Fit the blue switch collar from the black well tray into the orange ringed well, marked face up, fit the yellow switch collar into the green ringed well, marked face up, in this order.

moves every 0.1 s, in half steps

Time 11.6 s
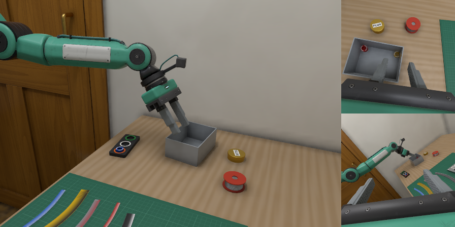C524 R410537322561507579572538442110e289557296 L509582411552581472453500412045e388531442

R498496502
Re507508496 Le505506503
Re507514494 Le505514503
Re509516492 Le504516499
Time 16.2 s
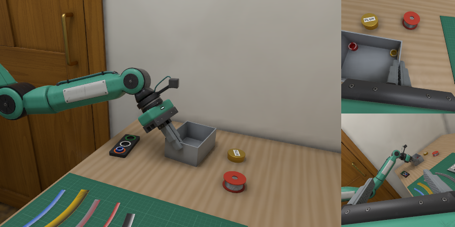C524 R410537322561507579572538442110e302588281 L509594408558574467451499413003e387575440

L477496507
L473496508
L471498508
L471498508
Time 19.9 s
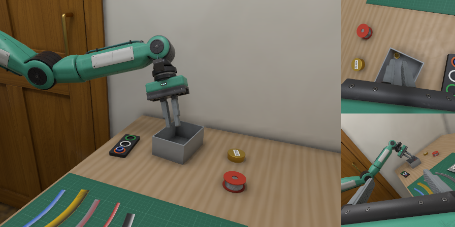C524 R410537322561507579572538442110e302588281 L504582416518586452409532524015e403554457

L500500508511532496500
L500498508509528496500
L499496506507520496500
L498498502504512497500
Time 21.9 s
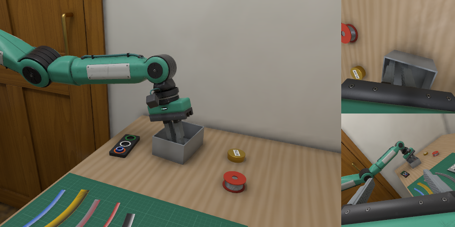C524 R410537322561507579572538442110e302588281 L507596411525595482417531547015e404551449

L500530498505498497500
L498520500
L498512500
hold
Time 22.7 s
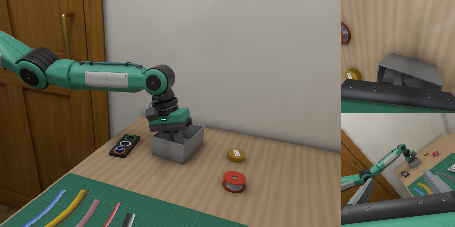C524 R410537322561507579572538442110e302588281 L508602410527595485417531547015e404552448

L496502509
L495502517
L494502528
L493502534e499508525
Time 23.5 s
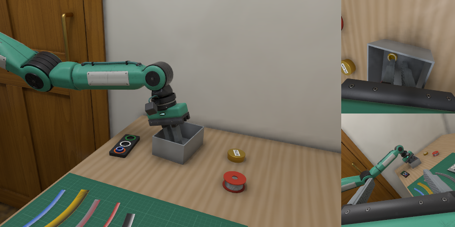C524 R410537322561507579572538442110e302588281 L507601419527595485417531547015e402556455

L500478498495486503500
L498490498491476506500
L498496498487472507500
L500496498485470507500
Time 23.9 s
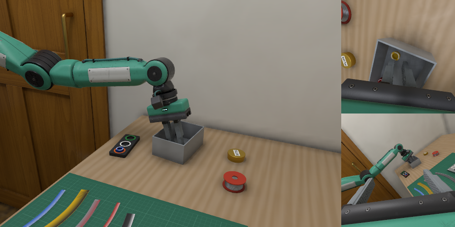C524 R410537322561507579572538442110e302588281 L507599419526595483410530531018e403554454

L500498498487468507500
L499496496487468507504
L499496496487470507500
L500498498487470507500
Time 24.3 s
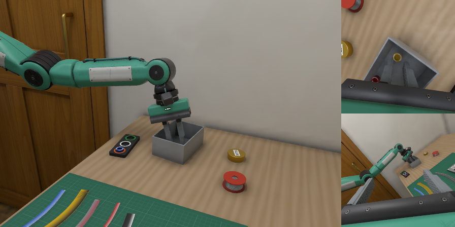C524 R410537322561507579572538442110e302588281 L508598418525595479404526506022e403554453

L500498498485468507500
L500498498485468507503
L500498498488470509500
L501498496488470509500
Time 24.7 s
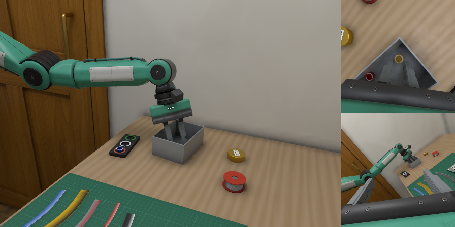C524 R410537322561507579572538442110e302588281 L508599417524594475404519480025e403553452

L501498496485468507500
L499500496485468507503
L500498498487470507500
L500496498487470507500
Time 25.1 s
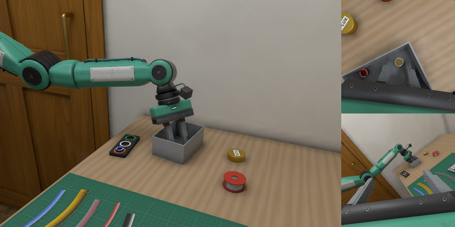C524 R410537322561507579572538442110e302588281 L509599416525592471411510456028e403554450

L500498498487470507500
L500498498487472507500
L500498498491478506500
L500498498495484503503
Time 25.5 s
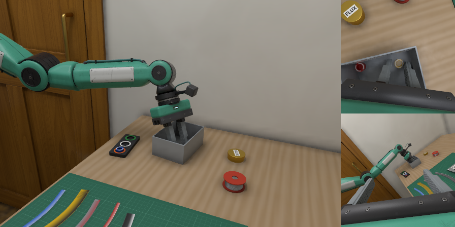C524 R410537322561507579572538442110e302588281 L509599415527591468422501438028e403555450

L498496500496492501500
hold
hold
L498498500
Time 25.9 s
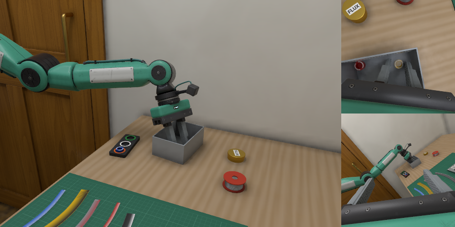C524 R410537322561507579572538442110e302588281 L509599415527591468424500435031e402555450

hold
hold
hold
L497502496
L496506493
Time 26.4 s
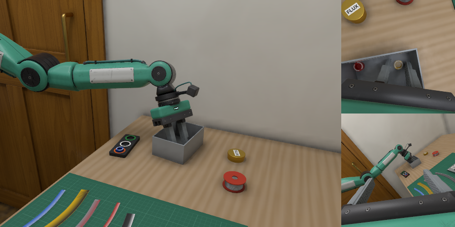C524 R410537322561507579572538442110e302588281 L510599414527591468424500435031e402555449

L497508495
L496508499
hold
hold
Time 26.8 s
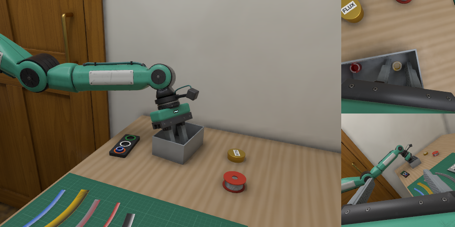C524 R410537322561507579572538442110e302588281 L509601414527591468424500435031e402555449

L498498502502500500483
hold
hold
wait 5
L496496503
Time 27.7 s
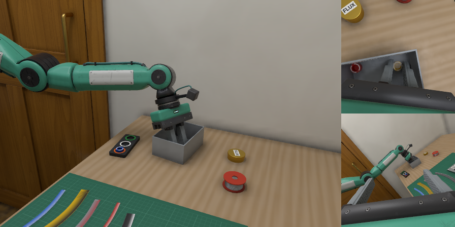C524 R410537322561507579572538442110e302588281 L510601414527591469424500435021e402555449

hold
L496498503
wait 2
L496470501
L496442501498500498500
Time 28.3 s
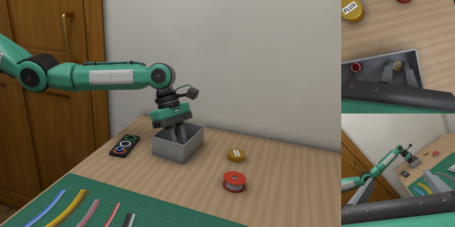C524 R410537322561507579572538442110e302588281 L509599414527591468424500435021e402555449

L496422503e510482508
L489422506
L465438520
L436464536
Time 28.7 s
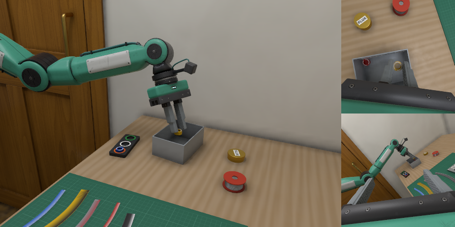C524 R410537322561507579572538442110e302588281 L506583416528590468424501435021e401557452

L418486548
L411496553
L407500554500502502500
L409504552e450562543
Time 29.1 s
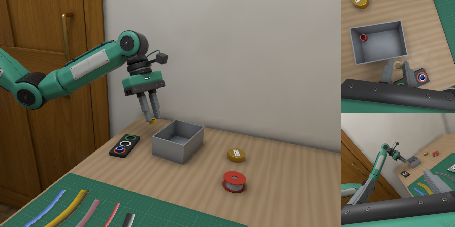C524 R410537322561507579572538442110e302588281 L487581427529590468424501435021e390575460

L422518545
L436534538
L458550525
L476560513
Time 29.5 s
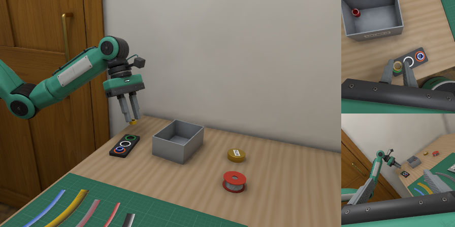C524 R410537322561507579572538442110e302588281 L474588435528590468424501435021e379586466

L487556507
L491546506
L495526503
hold
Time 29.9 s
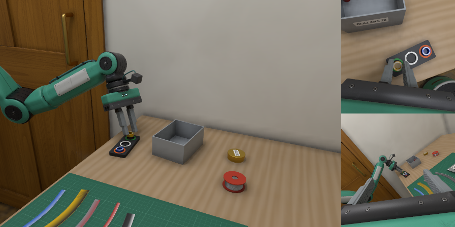C524 R410537322561507579572538442110e302588281 L472598436528590468424500435021e374590467

hold
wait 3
L500498500
hold
hold
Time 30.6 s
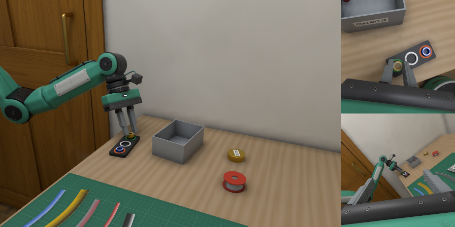C524 R410537322561507579572538442110e302588281 L472598436528590468424500435021e374590467

hold
L498502502
L501504504
L500506502
L498506500
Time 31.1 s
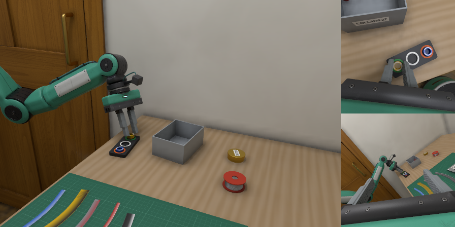C524 R410537322561507579572538442110e302588281 L472599436528590468424500435021e374590467

L498506500
L498506502
hold
hold
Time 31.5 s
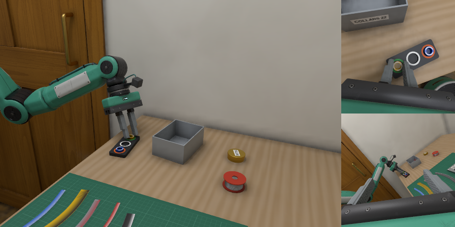C524 R410537322561507579572538442110e302588281 L472601436528590468424500435021e373590467

L498498500500500500513
hold
hold
hold
L498496500
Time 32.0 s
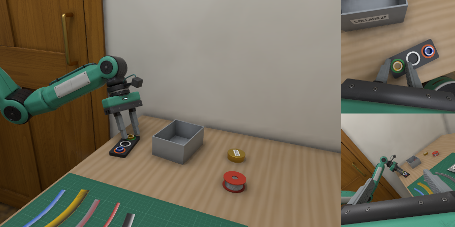C524 R410537322561507579572538442110e302588281 L472601436528590468424500435034e373590467

L498478500
L494458501498500498508
L482446504493500495500e502500508
L466440505488502490512
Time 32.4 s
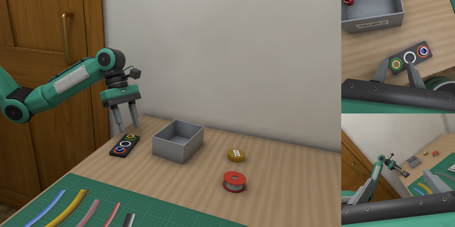C524 R410537322561507579572538442110e302588281 L470593436529589466424500435042e374590467

L453434508483502485500
L444430508478500484511
L442430508478500484500
L446432507478500484505
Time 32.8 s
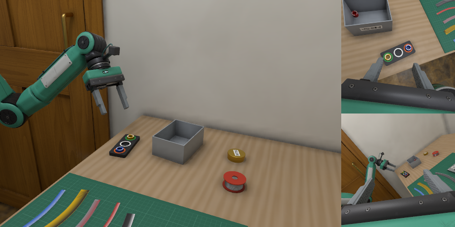C524 R410537322561507579572538442110e302588281 L459578438540579453424500435065e366595468

L458448507483500487500
L471464506488502492500
L484482503
hold
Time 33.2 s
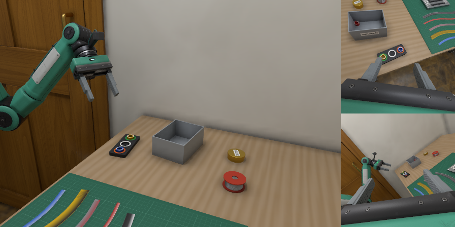C524 R410537322561507579572538442110e302588281 L453570439545572446424500435070e363597466

L498498500500500500500
hold
hold
hold
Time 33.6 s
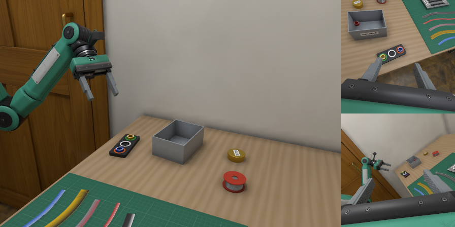C524 R410537322561507579572538442110e302588281 L453570439545572446424500435070e363597466

hold
hold
hold
